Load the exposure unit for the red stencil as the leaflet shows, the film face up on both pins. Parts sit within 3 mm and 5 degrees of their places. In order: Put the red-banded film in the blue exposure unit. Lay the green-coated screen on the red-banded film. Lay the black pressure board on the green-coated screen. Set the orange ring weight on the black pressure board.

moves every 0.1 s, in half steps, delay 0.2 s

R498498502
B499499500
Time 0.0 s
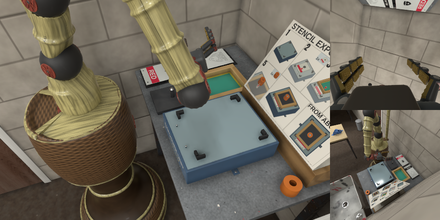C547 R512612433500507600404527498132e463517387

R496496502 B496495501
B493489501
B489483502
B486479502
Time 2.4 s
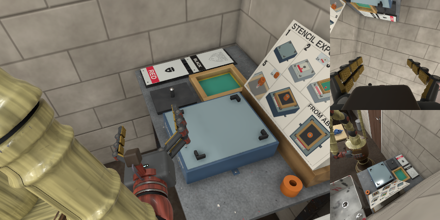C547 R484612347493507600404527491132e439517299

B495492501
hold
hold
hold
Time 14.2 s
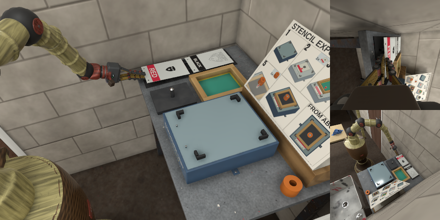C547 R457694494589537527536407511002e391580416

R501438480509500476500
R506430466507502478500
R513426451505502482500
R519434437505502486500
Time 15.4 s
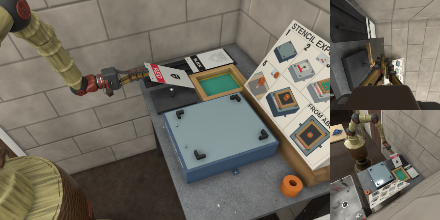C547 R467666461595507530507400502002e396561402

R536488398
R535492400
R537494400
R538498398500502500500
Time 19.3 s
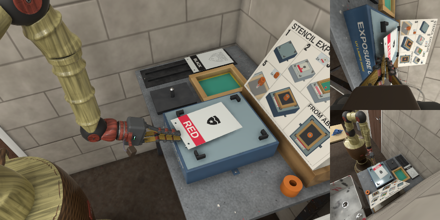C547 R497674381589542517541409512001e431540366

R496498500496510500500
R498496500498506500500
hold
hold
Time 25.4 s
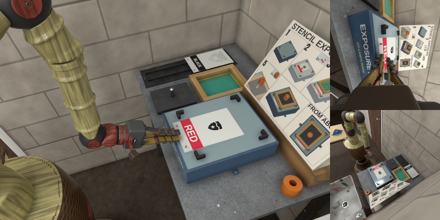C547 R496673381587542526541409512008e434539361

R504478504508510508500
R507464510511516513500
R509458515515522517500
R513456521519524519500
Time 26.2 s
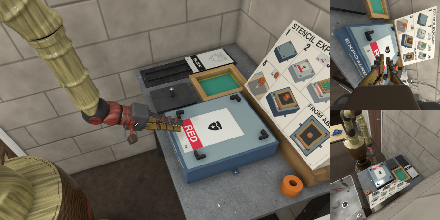C547 R499664385584551517553416491008e424525357

R529490548519524519500
R531492550519524519500
R531492550521524519500
R533492552521524519500
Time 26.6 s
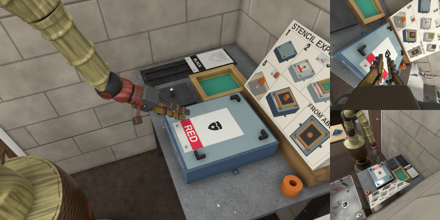C547 R506661396577563508561429466015e423521358

R533494550519524519500
R533494552519526519500
R531494552519526519500
R531492552521524519500
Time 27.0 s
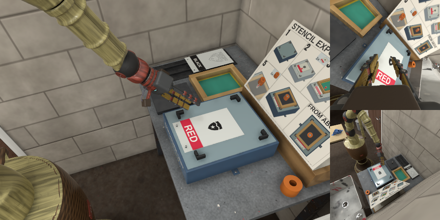C547 R513660408569572504562444445046e426521362

R531494550521524519500
R533494550521524519500
R531494552519524519500
R531494552519524519500
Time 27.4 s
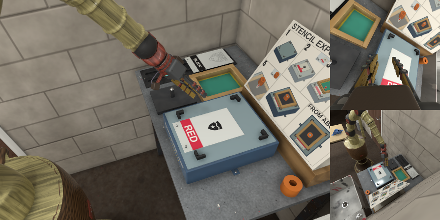C547 R521659420558581502556462427046e432524367

R531496552521526519500
R535502554521526519500
R537512554521524519500
R541534548517520517500
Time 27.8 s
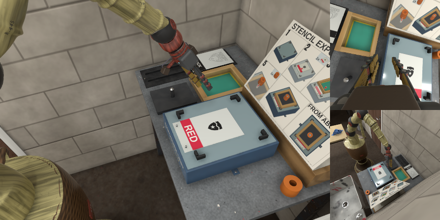C547 R528659432547588504545480413046e439529371

R542552540515516513500
R538564530512512509500
R533568520508506504500
R528566510504502500500
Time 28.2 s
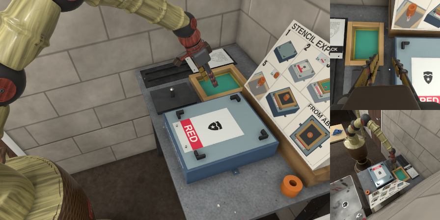C547 R537666443536593508532496405046e449541377

R524560505
R516544501
R510528499
R504510498
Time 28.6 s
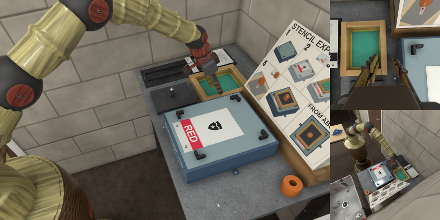C547 R543679447534593510529500404046e456555381

hold
hold
R496498496
hold
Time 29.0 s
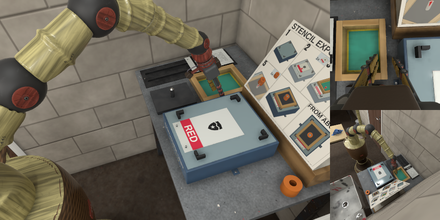C547 R546685447535593510529500404046e457558382

hold
R506506504500500502500
R511520511
R515534511
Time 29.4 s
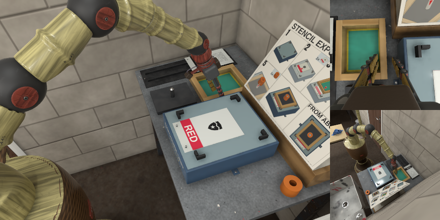C547 R545686447535593510529500404046e457558382

R514534507
R510526501
R506518498
hold
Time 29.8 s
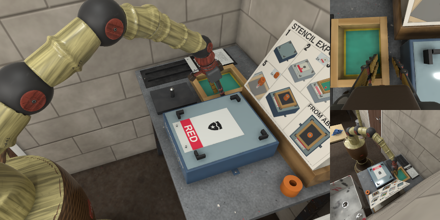C547 R549692450534594510529500404046e460566384

R498500498
hold
R498496498502500500460
R498496498502500500460
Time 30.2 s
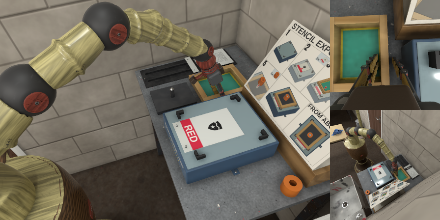C547 R550695450534594510529500404046e461569384

R498496496500502500460
hold
R498496498500500500500
R500496498500498500460
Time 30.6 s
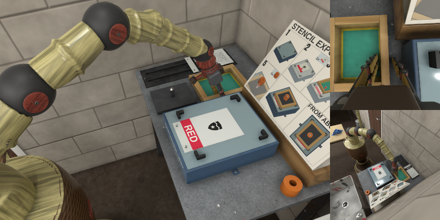C547 R550695450534594510529500404046e461569384

R500496498500500500463
hold
hold
hold
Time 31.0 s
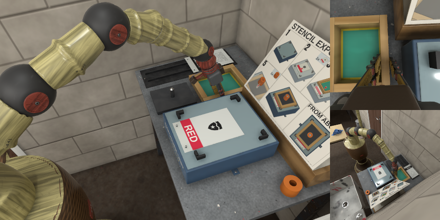C547 R550695450534594510529500404026e461569384

hold
hold
R494476496
R490454495
R484430495
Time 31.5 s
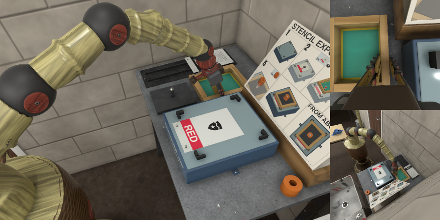C547 R550695450534594510529500404026e461569384

R474420491
R463418484
R449422479
R433428474502500500500
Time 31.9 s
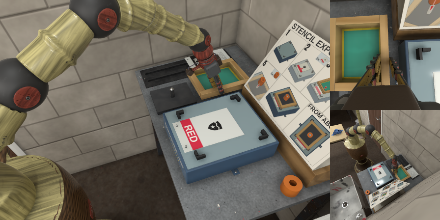C547 R545682449534594510529499404026e457559382

R422432466
R427440446
R440448425
R465464406
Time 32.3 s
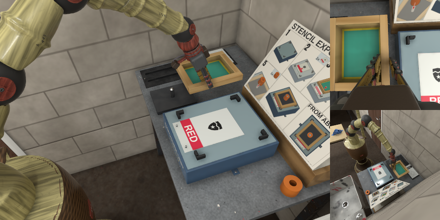C547 R533669444534593510529500404026e447541377

R486476395
R504490388
R514494391
R518496391
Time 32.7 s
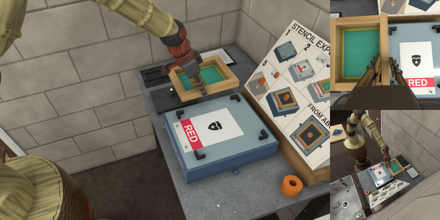C547 R525662426534593511529500404026e441527365

R518498391
R518498391
R520498391
R520498393
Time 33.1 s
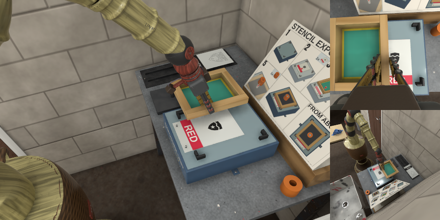C547 R529662400534594511529500404026e442522353

R520498399
R517500415
R512504433
R508506454
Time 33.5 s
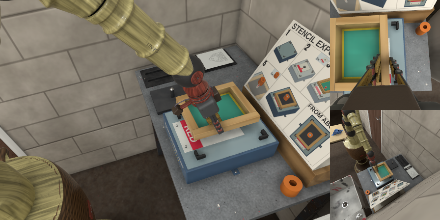C547 R533663378533594511529500404026e444519342

R506506470
R503502484
hold
hold
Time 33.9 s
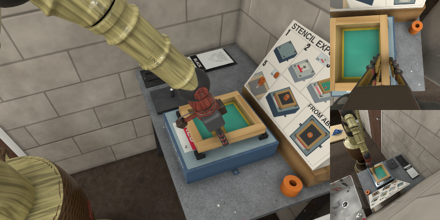C547 R535665369534594510529500404026e446520338

hold
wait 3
R496494500
hold
hold
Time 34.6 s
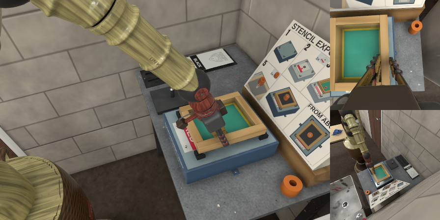C547 R535665369534594510529500404026e447520338

R498496498
R500498500504500500500
R500502506506500500500
R501508510506498498500
R500516508
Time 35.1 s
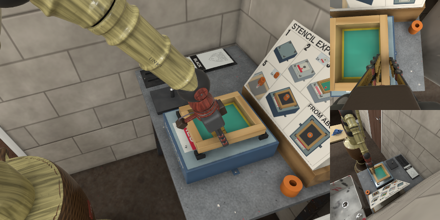C547 R535665369533594510529500404026e447520338

R498520504
R498516502
R498510500
R498506498504500500500
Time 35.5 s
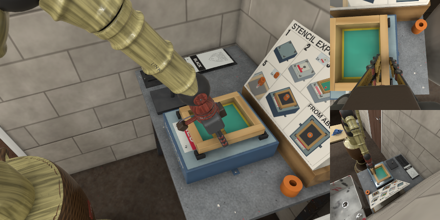C547 R536668371534593512529502404026e449522339

R498506498
hold
hold
hold
